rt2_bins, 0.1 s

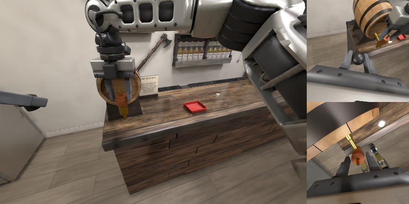R 449 -7 176, 0 0 -100, -29 -96 0, 47. L 391 181 226, 66 -37 -66, -50 -87 -1, 32. Base. Head -17 33. Camera 125 -26 350, 80 -24 -54, -29 -96 0

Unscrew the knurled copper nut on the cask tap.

0 128 128 128 128 128 85 145 128 128 128 128 128 128 203 128 128 128 128 128
